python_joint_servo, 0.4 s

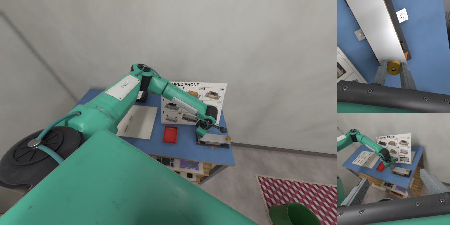R joints 0 63 51 123 -55 90 -10, 379 -406 1372, 44 78 -45, 81 -56 -18, 110. L joints 81 21 -110 98 -104 68 -18, 523 35 919, 2 0 -100, -98 18 -2, 27. Torso joints 772. Base. Head 30 50. Camera 122 36 1558, 55 32 -77, 50 -87 0
right.servo_j([-0.004, 1.092, 0.897, 2.142, -0.954, 1.575, -0.182])
right.gripper.move(0.110)
left.servo_j([1.418, 0.361, -1.920, 1.718, -1.809, 1.194, -0.315])
left.gripper.move(0.027)
torso.move(0.772)
base.move(0.000, 0.000, 0.000)
head.move(0.523, 0.873)

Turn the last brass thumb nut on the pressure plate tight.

left.servo_j([1.469, 0.338, -1.986, 1.721, -1.781, 1.150, -1.156])
left.gripper.move(0.015)
